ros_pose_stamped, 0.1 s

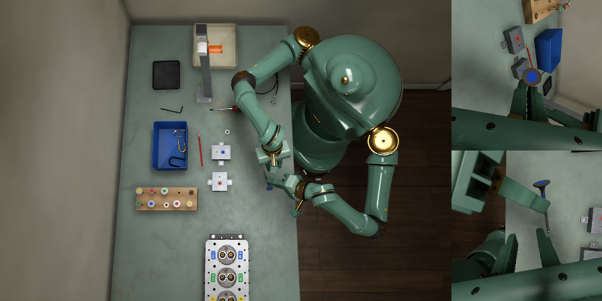R 521 97 227, 3 33 -94, 94 -32 -9, 30. L 561 135 208, 45 -67 -59, 20 -57 80, 4. Base. Camera 801 202 1447, -13 -20 -97, -83 55 0
right_pose: {position: {x: 0.5211, y: 0.0970, z: 0.2266}, orientation: {x: -0.806, y: -0.567, z: -0.108, w: 0.129}}
right_gripper: {position: 0.0299}
left_pose: {position: {x: 0.5614, y: 0.1349, z: 0.2080}, orientation: {x: 0.871, y: 0.194, z: 0.166, w: 0.420}}
left_gripper: {position: 0.0039}
base: {forward: 0.0000, left: 0.0000, turn_left: 0.000}

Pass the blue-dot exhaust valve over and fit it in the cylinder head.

right_pose: {position: {x: 0.5210, y: 0.1178, z: 0.2319}, orientation: {x: -0.807, y: -0.564, z: -0.117, w: 0.128}}
left_pose: {position: {x: 0.6064, y: 0.1594, z: 0.1953}, orientation: {x: 0.897, y: 0.187, z: 0.196, w: 0.348}}
left_gripper: {position: 0.0000}
